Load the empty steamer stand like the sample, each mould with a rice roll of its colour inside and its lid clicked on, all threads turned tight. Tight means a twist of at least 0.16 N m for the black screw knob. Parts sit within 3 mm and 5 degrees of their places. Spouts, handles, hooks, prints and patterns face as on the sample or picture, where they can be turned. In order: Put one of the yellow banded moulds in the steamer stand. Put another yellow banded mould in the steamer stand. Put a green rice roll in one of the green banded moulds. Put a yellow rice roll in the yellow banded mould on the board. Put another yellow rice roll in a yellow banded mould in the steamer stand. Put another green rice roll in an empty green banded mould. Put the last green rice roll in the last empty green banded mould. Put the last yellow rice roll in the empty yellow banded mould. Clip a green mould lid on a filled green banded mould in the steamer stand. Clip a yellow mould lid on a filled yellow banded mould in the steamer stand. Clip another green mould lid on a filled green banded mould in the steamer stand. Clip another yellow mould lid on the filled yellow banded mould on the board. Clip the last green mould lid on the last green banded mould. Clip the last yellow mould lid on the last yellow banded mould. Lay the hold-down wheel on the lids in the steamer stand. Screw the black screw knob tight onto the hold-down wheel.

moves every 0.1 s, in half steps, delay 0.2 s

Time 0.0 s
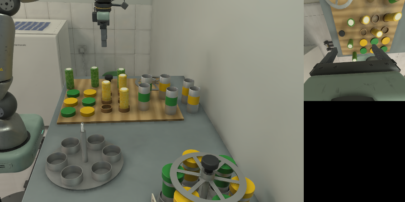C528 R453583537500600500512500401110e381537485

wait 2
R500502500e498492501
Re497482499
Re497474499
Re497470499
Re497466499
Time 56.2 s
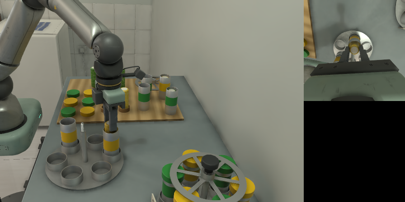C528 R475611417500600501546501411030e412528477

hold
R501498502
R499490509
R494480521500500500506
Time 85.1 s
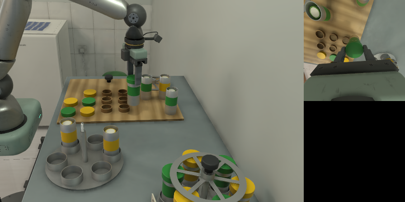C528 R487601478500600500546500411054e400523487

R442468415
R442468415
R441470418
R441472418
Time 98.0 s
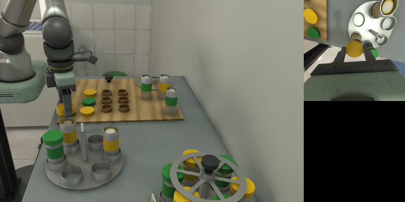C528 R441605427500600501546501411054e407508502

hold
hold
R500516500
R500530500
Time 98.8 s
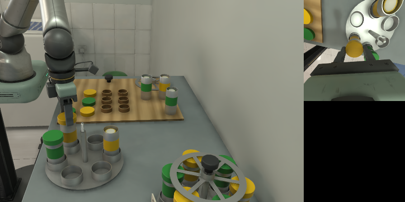C528 R441612426500600500546500411054e409511499

R500522500
R500522500
R500530500
R501536502
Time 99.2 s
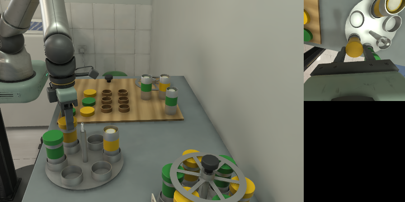C528 R441616426500600500546500411054e410512498

R499536503
R499528503
R499512503
R501498502501498502500
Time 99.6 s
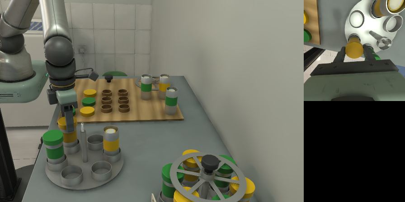C528 R441617425500600500546500411054e411513497

R501482502
R500470500
R498478501
R500492500
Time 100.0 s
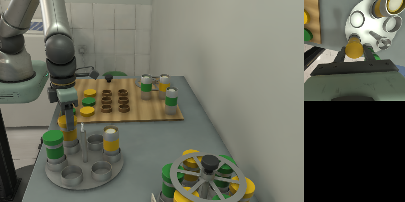C528 R441615426500600500547500412054e410512498

R500496500
hold
hold
hold
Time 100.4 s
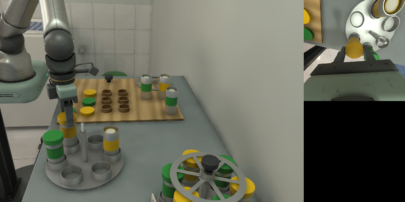C528 R441613426500600500547500412054e409511499

R500504500
R500510500e509508503
R500512500e511508501
R501512502
R500514500
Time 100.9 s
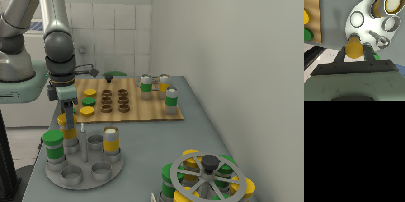C528 R441614426500600500547500412054e410512499

R500514500500500500513
hold
hold
R500502500
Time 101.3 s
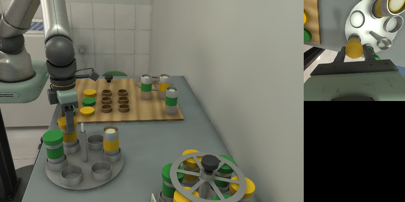C528 R441617426500600500547500412066e411513498

R500498500
R500484500
R499468503
R499460511
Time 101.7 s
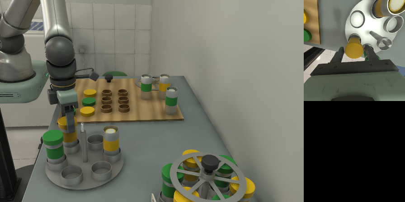C528 R441617426500600500547500412067e411513498

R501462523500500500503
R500474546
R499488570
R501502588
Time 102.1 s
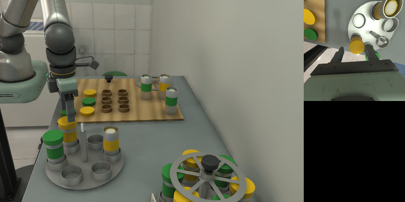C528 R441608430500600500546500411067e408509502

R499512597
R500516599
R500520601e478480551
R500522599
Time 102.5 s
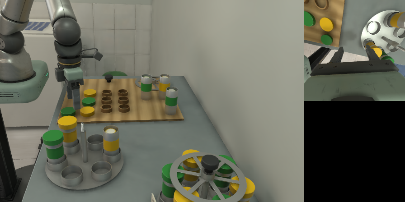C528 R441609449500600500547500411070e402502513

R500524599
R499526597
R500528599
R499532597
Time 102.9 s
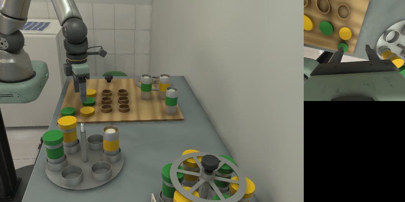C528 R441615472500600499546500411070e396498523

R500534592
R501538582
R500542565
R500538540
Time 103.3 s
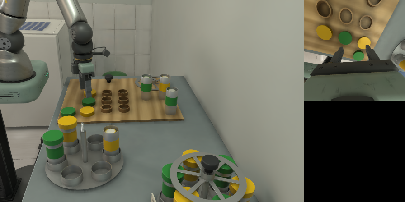C528 R441622493500600499547500411070e393496530

R500530519
R499516504
R500506500
hold
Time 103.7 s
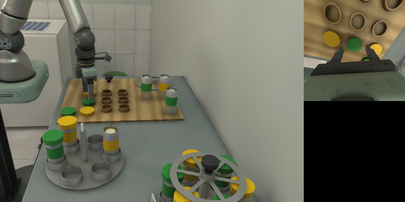C528 R441630500500600500547500411070e397498532

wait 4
R501498497
hold
R500500500
hold
